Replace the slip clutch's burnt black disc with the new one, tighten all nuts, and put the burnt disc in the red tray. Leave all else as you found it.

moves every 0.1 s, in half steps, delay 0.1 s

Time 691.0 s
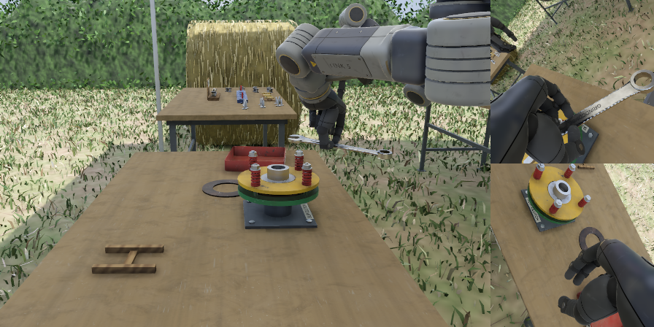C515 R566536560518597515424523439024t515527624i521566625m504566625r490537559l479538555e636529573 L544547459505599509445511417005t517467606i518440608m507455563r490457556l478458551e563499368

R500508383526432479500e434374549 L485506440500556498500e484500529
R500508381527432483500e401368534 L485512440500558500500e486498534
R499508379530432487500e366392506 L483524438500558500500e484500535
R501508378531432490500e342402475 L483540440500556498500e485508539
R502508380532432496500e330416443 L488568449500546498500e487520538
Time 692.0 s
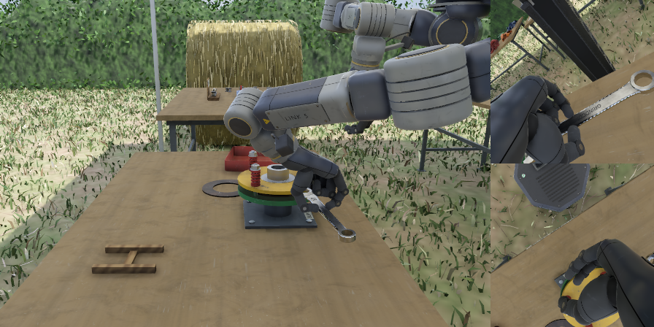C515 R564540498468563571526578443024t515527624i521566625m504566625r490537559l479538555e567478555 L537573436513599503404513476005t517467606i518440608m507455563r490457556l478458551e559508382

R508510389524430521500e442490321
R506512391522430523500e469492329
R505512394519430526500
R505510396515430529500
R506510398512432532500
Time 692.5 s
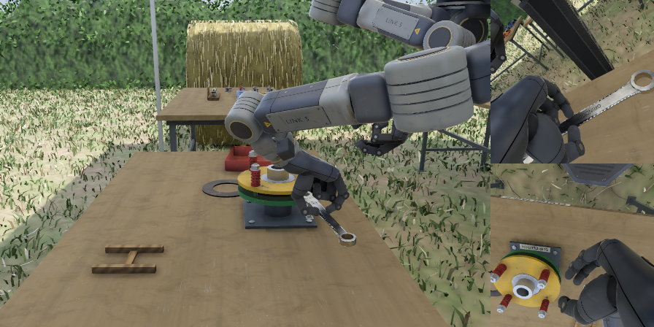C515 R562542467417535543531594484024t515527624i521566625m504566625r490537559l479538555e552474506 L538574436512599503404512476005t517467606i518440608m507455563r490457556l478458551e559509383

R503512401508432533500e526498397
R499520403502432533500e529500417
R496532408499436531500e523516435
R494564432497450523500e511548454
R492592457497468513500 L502498501
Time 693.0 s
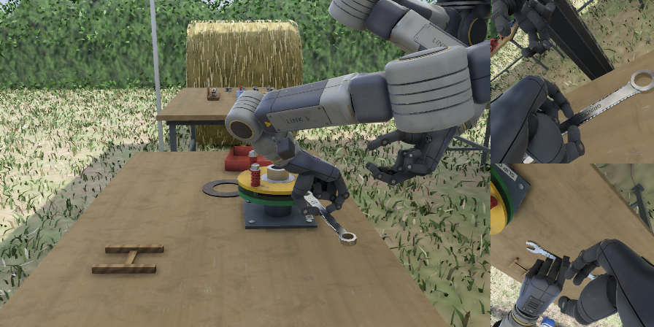C515 R560548437401504486504600501024t515527624i521566625m504566625r490537559l479538555e559476478 L538573436512599503404512476005t517467606i518440608m507455563r490457556l478458551e559509383

R482602478
R473598490500496500500e495572503 Le499498502
R462570495500498498500e485564530
R455538494e477544549
R468514497e484524537
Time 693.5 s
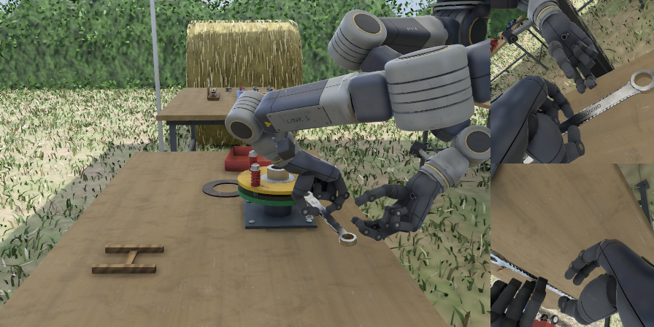C515 R553571431403499476499600500024t515527624i521566625m504566625r490537559l479538555e559495475 L538573436512599503404512476005t517467606i518440608m507455563r490457556l478458551e559508383

Re494508516
hold
R504498499
hold
hold
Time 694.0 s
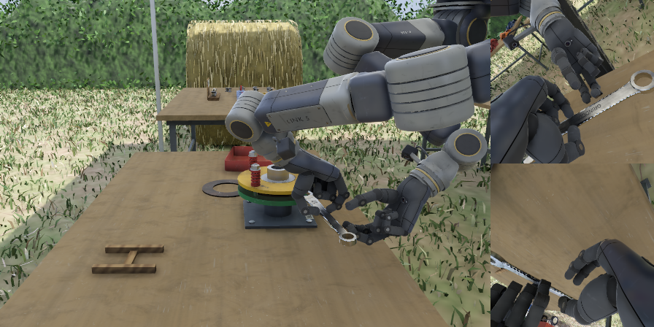C515 R550572431403500476500600500024t515527624i521566625m504566625r490537559l479538555e557498479 L538573436512599503404512476005t517467606i518440608m507455563r490457556l478458551e559508383

R501500504 L501498504
R501500506 L501498506
hold
hold
hold
R481498498508498492500
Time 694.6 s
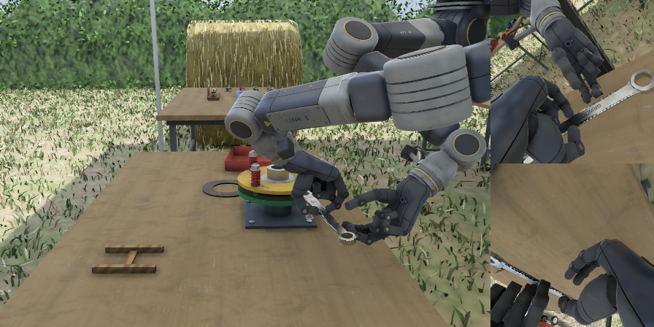C515 R550572431403500476500600500024t515527624i521566625m504566625r490537559l479538555e557498479 L537573437512599503404512476005t517467606i518440608m507455563r490457556l478458551e558508383

R460498497515496486500e486464528
R456500496510496489500
R468502495e491494523
R485500496502500500500e495508514
R496498499e498504507
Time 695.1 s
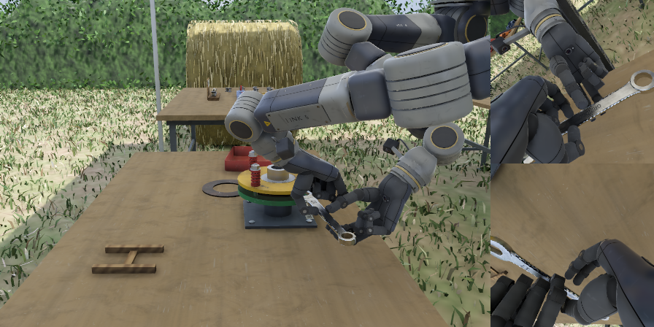C515 R541573430404509474507599507024t515527624i521566625m504566625r490537559l479538555e554493484 L537574437512599503404512476005t517467606i518440608m507455563r490457556l478458551e558508384

Re499502504 Lt499495496
L502496501
hold
Rt500508500i500493500m500492500
Rt500511500m500493501
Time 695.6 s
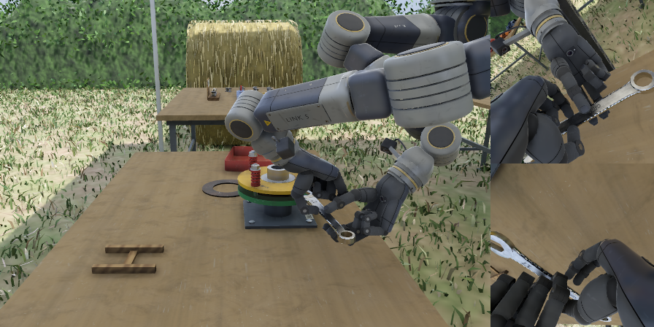C515 R540573430404509474507599508024t515527624i521566625m504566625r490537559l479538555e554494485 L537573437512599503404512476005t517467606i518440608m507455563r490457556l478458551e558507384

Ri500493500m500493501
Ri500493500m500494500
Rt501504500i500493499
Rt501505499i500494499m500497499
Rt501505499i499495499
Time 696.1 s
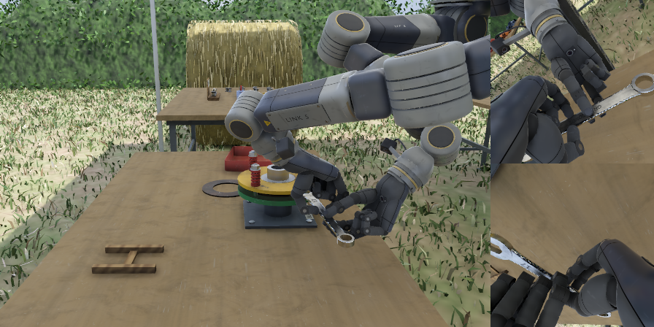C515 R540573430404509474507599508004t515537625i521555625m504556626r490537559l479538555e554494485 L537573437512599503404512476004t517467606i518440608m507455563r490457556l478458551e558507384

Rt501506498i499493498m501496498
Ri499491496m501495497
Rt501506497m501495496
Rt502507497i500491496m500495497
Rt502509496i500491495
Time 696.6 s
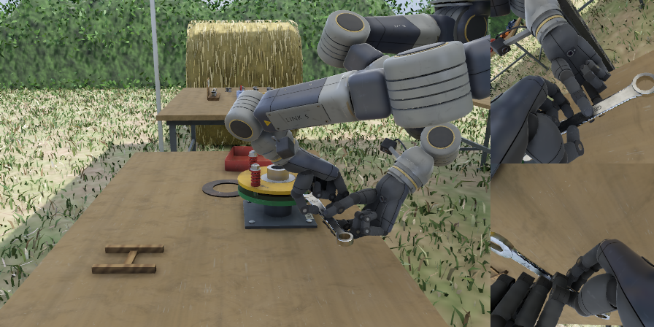C515 R540573430404509474507599508002t515537625i521553624m505553624r490537559l479538555e554494485 L537573437512599503404512476004t516467606i518439608m507455563r490457556l478458551e558507384

hold
Lt500497499i501506498
Lt500499499i500502499
Lt500501500i500499500
Lt500502501i500498500
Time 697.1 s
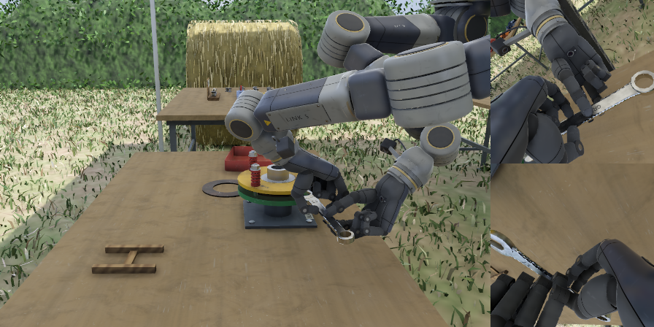C515 R540573430404509474507599508001t516536624i522552623m504552624r490537559l479538555e554494485 L537573437512599503404512476005t516467606i518439609m507455563r490457556l478458551e558507384

Lt500504500i500497500
Lt500505500i500496500
Lt500506499i499493499m500501505r500502503l501502502
Lt500505500m500501506r500501503l500501503
Lm500500506r500502506l501502505
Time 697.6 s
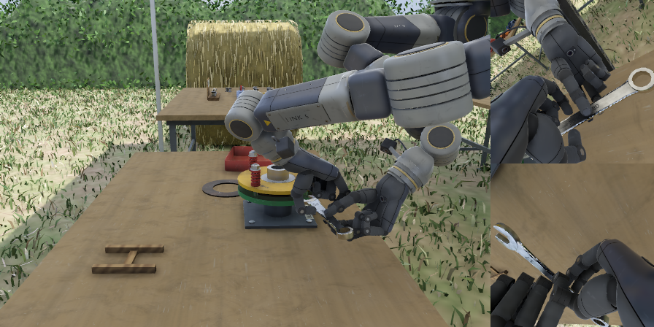C515 R540573430404509474507599508001t516536624i522552624m504551623r490537559l479538555e554494485 L537573437512599503404512476013t516473606i518433608m507456564r490457557l479458552e558507384

Lm500500506r500501504l500501503
Lt501500500m500500505
Li500501500r500500502l500500502
L504496501m500500502r500500502
L504474501r500500502
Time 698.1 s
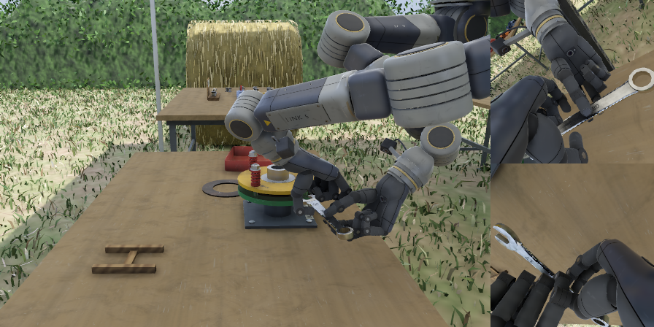C515 R540573430404509474507599508001t516536624i522552624m504551623r490537559l479538555e554494485 L537573437512599503404512476018t517476606i517430608m507456573r490459562l478460556e558507384

L501450498500496500500r500500502l500500502
L504438481500478502500
L506440464499458502500e528478421
L507454451499444502500r500501501e543482407
L507468445499436502500e557492404
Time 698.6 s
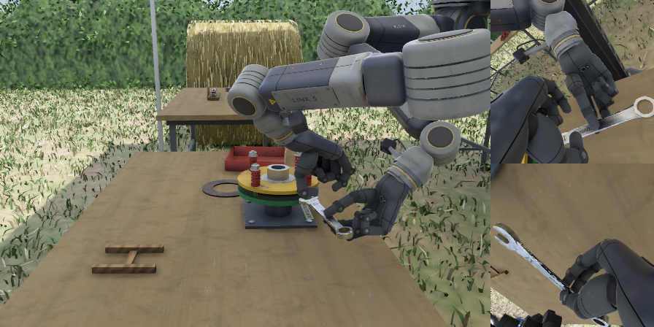C515 R540573430404509474507599508001t516536624i522552624m504551623r490537559l479538555e554494485 L538561433510599505409511460017t517476606i517431608m507456574r490459565l478460559e562503373

L509472442499432502500l501501500e569498405
L509474444498432500500e576498414
L508474447498432500500e580494423
L508474447498434500500e582492433
L507474445498434500500e588490439
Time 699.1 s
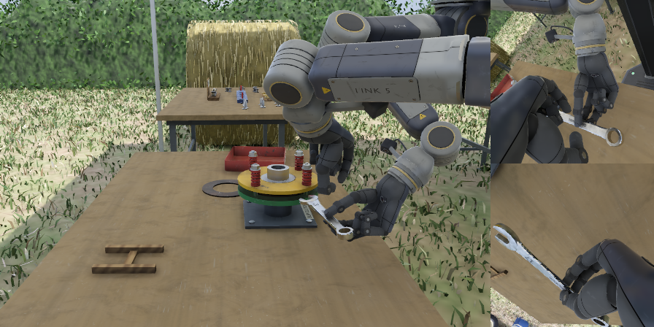C515 R540573430404509474507599508001t516536624i522552624m504551623r490537559l479538555e554494485 L539553417504600507451509414017t517476606i517431608m507456574r490460566l479461559e581501347

L507474445496434501500e592486447
L508474447496434501500e592480455
L508472447498432500500e587476467
L508474447498432499500e586474473
L508474447498434499500e580464481
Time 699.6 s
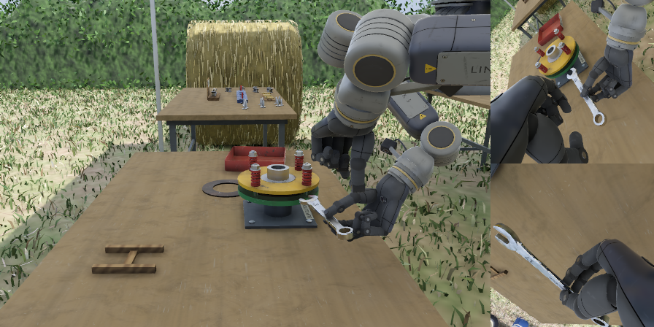C515 R540573430404509474507599508001t516536624i522552624m504551623r490537559l479538555e554494485 L540546401499600506513506401017t517476606i517431608m507456574r490460566l479461559e607496333

L506474447498434499500
L506474447498434499500
L508474447498434499500e562444501
L508474447497432497500e555428507
L506474447497432497500e546426511
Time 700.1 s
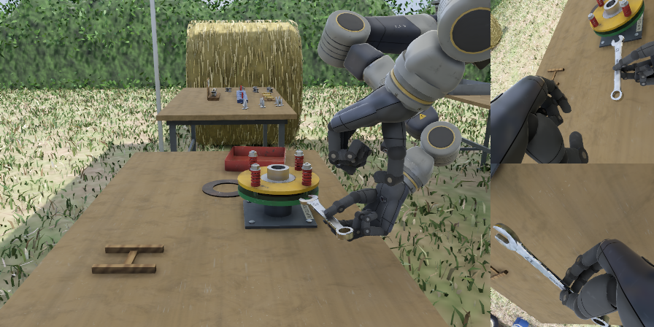C515 R540573430404509474507599508001t516536624i522552624m504551623r490537559l479538555e554494486 L541539385498600503570503428017t517476606i517431608m507456574r490460566l479461559e628484330

L506472447498434499500e539438515
L507474451500438498500e533474508
L506478457501444498500e523510501
L504486474500466498500e510514498
L502496493e498502500
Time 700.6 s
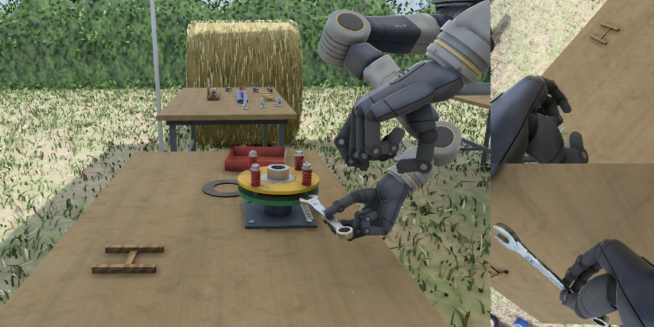C515 R540573430404509474507599508001t516536624i522552624m504552623r490537559l479538555e554494485 L542533371499600501598501481017t517476606i517431608m507456574r490460566l479461559e639473332

L500498502500498500500e496496501
Le496504499
hold
hold
hold
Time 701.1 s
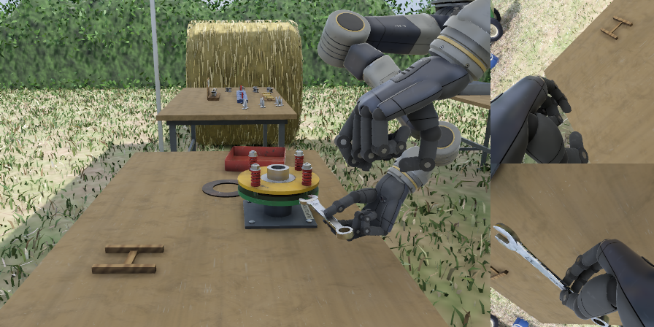C515 R540573430404509474507599508001t516536624i522553624m504551623r490537559l479538555e554494486 L542532369500600501599500486017t517476606i517431608m507456574r490460566l479461559e639473332

hold
R502472501
R501442504
R494426508500500502500
R483426514501502504500
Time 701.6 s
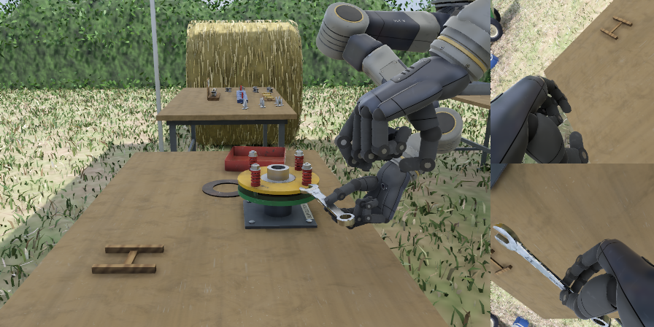C515 R540565430404509474507599508001t516536624i522553624m504551623r490537559l479538555e553490487 L542532369500600501599500486017t517476606i517431608m507456574r490460566l479461559e639473332

R456452531500508510500e494458528
R429482548501512514500
R417500555502512516500
R417506555502510516500e492518543
R428514550501510514500e490542552
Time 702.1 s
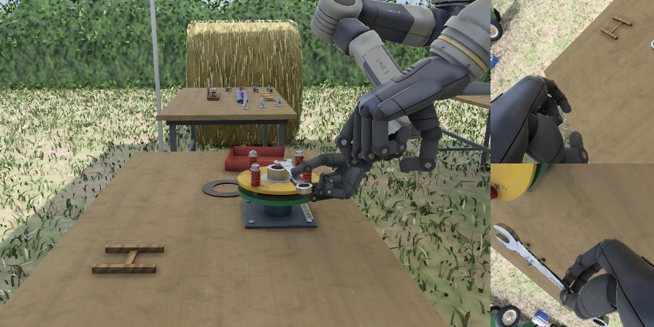C515 R523556441402499482497600509001t516536624i522553624m504551623r490537559l479538555e551482496 L542532369500600501599500486017t517476606i517431608m507456574r490460566l479461559e639473332

R443522545503508512500e491554549
R467530533502504508500e497544532
R488532519
R500520508
R503506503
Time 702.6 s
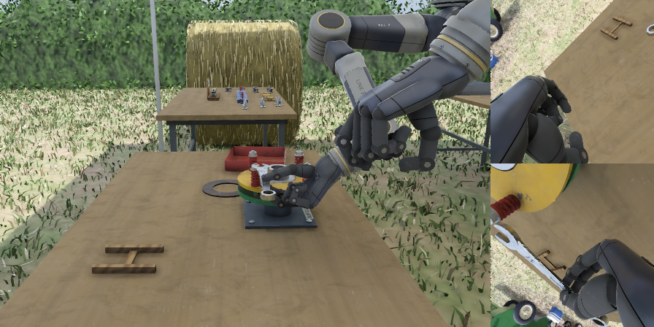C515 R512563450401492487491599511001t516536624i522553623m504551623r490537559l479538555e550492506 L542532369500600501599500486017t517476606i517431608m507456574r490460566l479461559e639473332

hold
hold
hold
hold
R499502513502502500500e500506508
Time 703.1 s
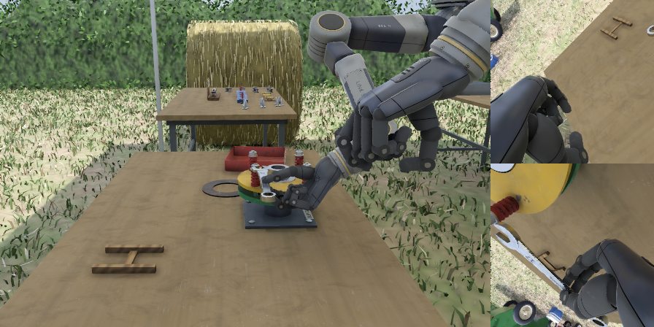C515 R512564450401492487491599511001t516536624i522553623m504551623r490537559l479538555e550493506 L542532369500600501599500486017t517476606i517431608m507456574r490460566l479461559e639474332

R495504522503502497500e500510525
R494504526e501512529
R494500526e501510531
R494498526
R495498522
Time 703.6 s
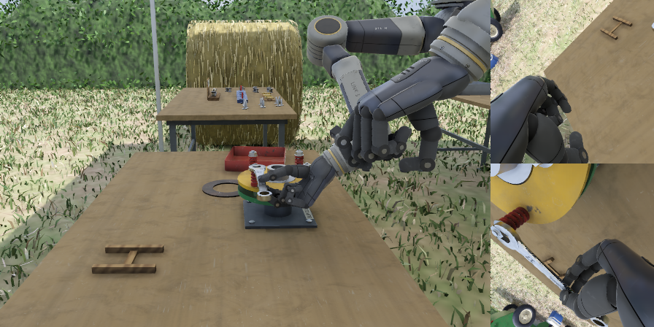C515 R510565455401494488492599512001t516536624i522553623m504551623r490537559l479538555e550495513 L542532370500600501599500486017t517476606i517431608m507456574r490460566l479461559e639474332

R499498513
R501498506
hold
hold
Rt499507499m500496496
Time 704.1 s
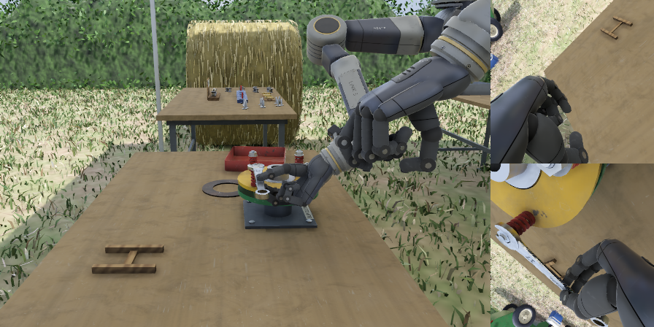C515 R510565457401494487492599512001t516536624i522553623m504551623r490537559l479538555e550495515 L542532369500600501599500486017t517476606i517431608m507456574r490460566l479461559e639474332

Rt500518496i498490495m500495495
Rt500519495m500494495
R501498504m501492494
Rt500517494i500488494m501489493
Rm501488492
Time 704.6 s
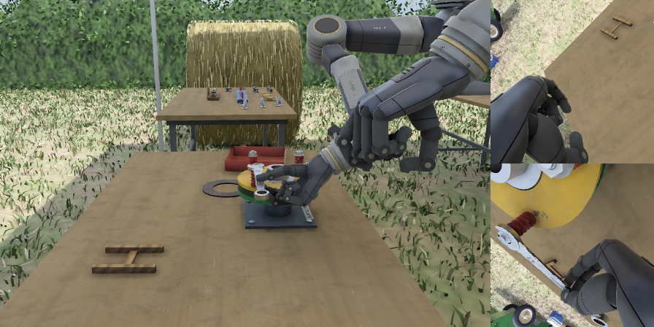C515 R510565458401494487492599512000t515537625i520553623m505551621r490537559l479538555e550495515 L542532369500600501599500486017t517476606i517431608m507456574r490460566l479461559e639474332

Rt501517494i500489495
hold
hold
R488498501500514502500
R473498498500528502500
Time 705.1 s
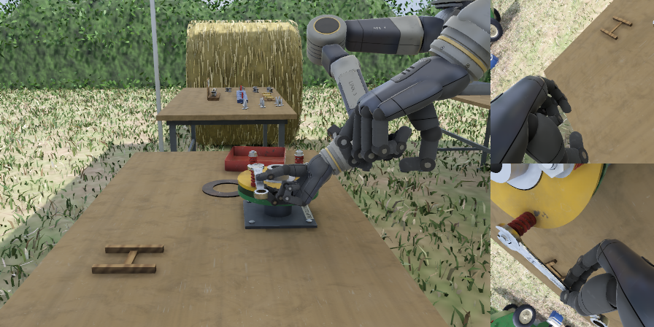C515 R509565458401493489492599512000t515536625i520552623m506550620r490537559l479538555e550495515 L542532369500600501599500486017t517476606i517431608m507456574r490460566l479461559e639474332

R467500498500534500500
R465500500500534500500
R464498505500534500500
R465498507500534500500
R463498509498534500500
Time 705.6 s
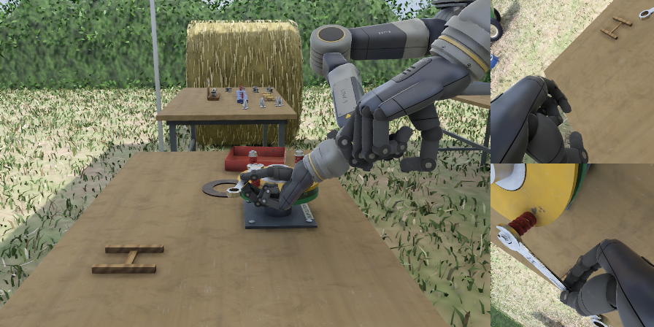C515 R501565458402493520496599515000t515536625i520552623m506550620r490537559l479538555e551500505 L542532369500600501599500486017t517476606i517431608m507456574r490460566l479461559e639474332

R464498511498534500500
R464498515500534500500
R463498517500534500500
R464498521500534500500
R466496523500532500500
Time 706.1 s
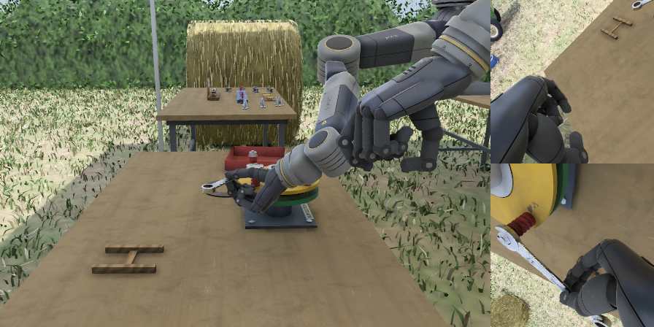C515 R493565461413493550501599515000t515535625i520550622m506549619r490537559l479538555e553506494 L543532369500600501599500486017t517476606i517431608m507456574r490460566l479461559e639473332

R476496520500520500500
hold
R491496513498502500500
hold
R493496512500500500500e498492500
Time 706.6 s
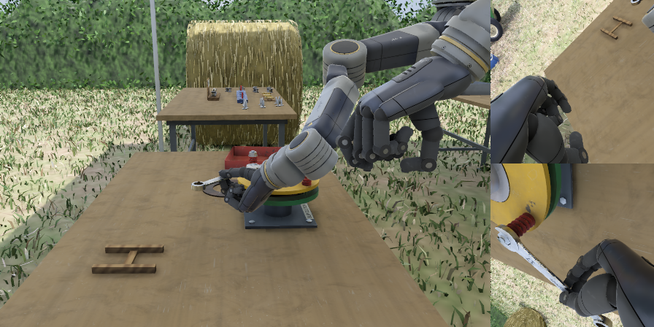C515 R491565463420493559503599515000t515534625i520550622m506548619r490537559l479538555e555508488 L543532369500600501599500486017t517476606i517431608m507456574r490460566l479461559e639473332

R501496506500490500500
R511496502500482502500
R509498502500486500500
hold
hold
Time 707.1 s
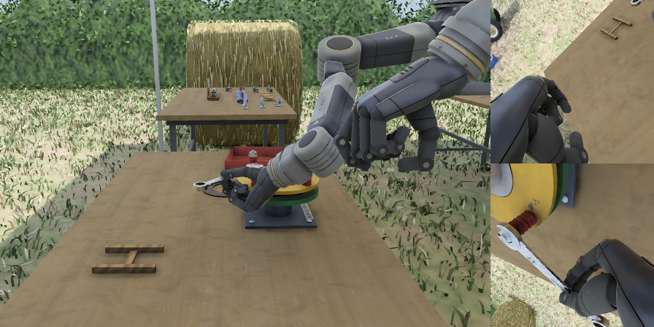C515 R492565462415493552502599515000t515534625i520550622m506548619r490537559l479538555e554506492 L542532370500600500599500486017t517476606i517431608m507456574r490460566l479461559e639474332

hold
Rt500505498i500503502m500506505
R503498503t500508497i500504502m500508505
Rt500511496i500504502m501510506
Rt500512496m501509505
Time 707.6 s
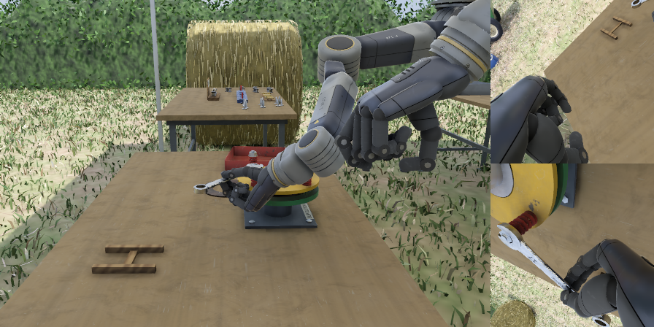C515 R492565462415493552502599515003t515537624i520556625m506555624r490537559l479538555e554506492 L542532369500600501599500486017t517476606i517431608m507456574r490460566l479461559e639474332

Ri500496499m501504503
Rt501506499i500489497m500497499
hold
hold
hold
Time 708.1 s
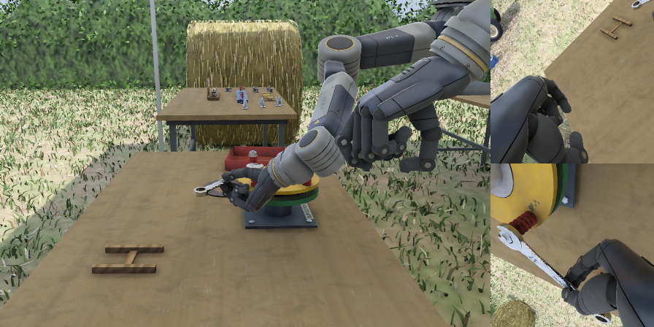C515 R492565462415494552502599515002t515540624i520557626m506557626r490537559l479538555e554506492 L542532369500600501599500486017t517476606i517431608m507456574r490460566l479461559e639474332

hold
hold
hold
R501496504
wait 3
R503496503
R504494501500498502500
R500494490
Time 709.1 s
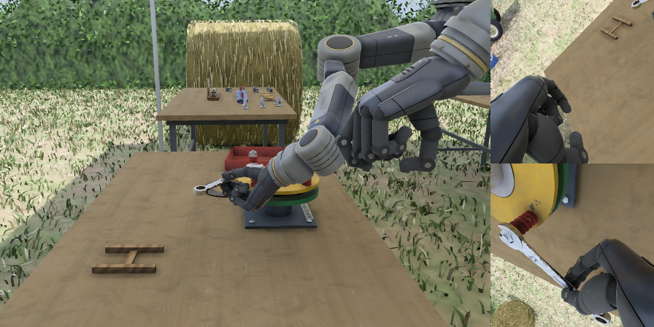C515 R492564462414493551501599515002t515540624i520557626m506557626r490537559l479538555e554505492 L542532369500600501599500486017t517476606i517431608m507456574r490460566l479461559e639474332

R495496479
R493498471
R491498471
R496498483
hold
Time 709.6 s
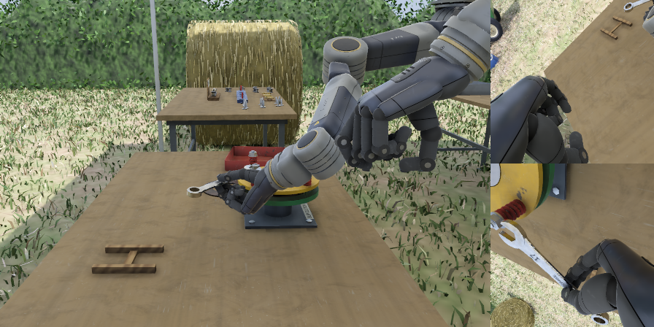C515 R490564456414493551501599515002t515540624i520557626m506557626r490537559l479538555e556506486 L542532369500600501599500486017t517476606i517431608m507456574r490460566l479461559e639474332

hold
hold
hold
hold
R503470495498498499500
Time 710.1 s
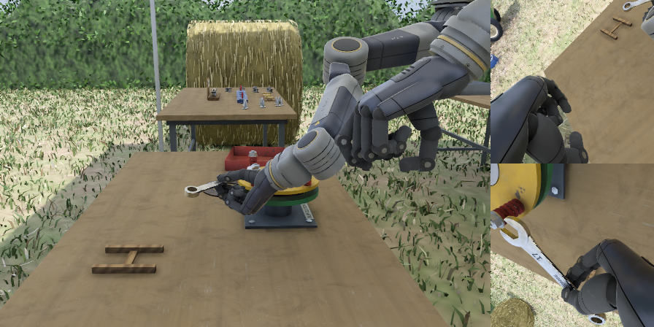C515 R490564456414493551501599515002t515540624i520556626m506557626r490537559l479538555e556507486 L542532370500600500599500486017t517476606i517431608m507456574r490460566l479461559e639474332

R510444491498496499500
R539450492497486497500e483458531
R571472495496474493500e481460550
R593484500496464493500e483468564
R610494502496458491500e487480565
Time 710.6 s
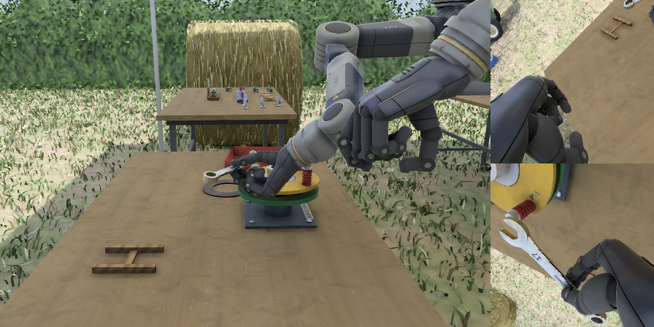C515 R500554453407498537503599513002t515540624i520556626m506557626r490537559l479538555e552498494 L542532369500600501599500486017t517476606i517431608m507456574r490460566l479461559e639473332

R617500500495456489500e492482551
R617500500495456487500e496486542
R614506501497456488500e497488532
R608512503497458488500
R580522505498468490500
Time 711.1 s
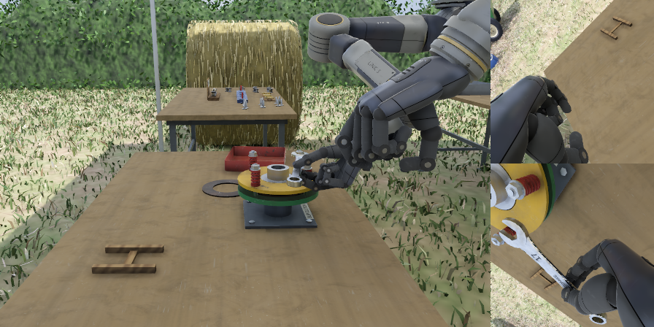C515 R531555451401509495509599511002t515540624i520556626m506557626r490537559l479538555e550493508 L542532369500600501599500486017t517476606i517431608m507456574r490460566l479461559e639474332

R538534511499484496500
R511532512
hold
R501504504
R502500501
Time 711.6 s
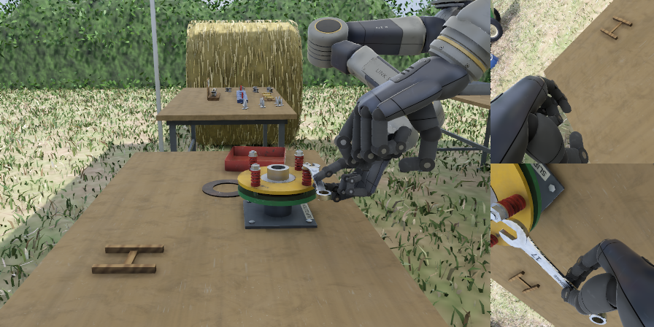C515 R539562452402512484510599511002t515540624i520556626m506557626r490537559l479538555e550496510 L542532369500600501599500486017t517476606i517431608m507456574r490460566l479461559e639474332

hold
R501500506
R499506515498498499500
R497508521496498499500
R498504525
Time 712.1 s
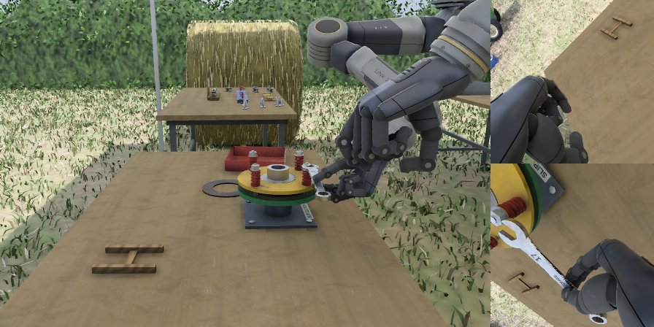C515 R538563454402513484511599510002t515540624i520556626m506557626r490537559l479538555e550496512 L542532369500600501599500486017t517476606i517431608m507456574r490460566l479461559e639474332

R498500525
R496500526
R496500519
hold
hold
